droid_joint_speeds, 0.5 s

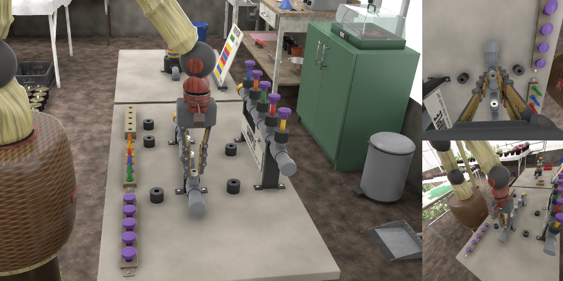R joints 10 11 33 99 0 37 -106, 533 -88 109, -1 0 -100, -100 -10 1, 20. Torso joints 249. Camera 505 -1079 697, 6 89 -46, 100 -5 4

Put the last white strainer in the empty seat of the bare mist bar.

[0.00, 0.00, 0.00, 0.00, 0.00, 0.00, 0.00, 0.74, 0.000]
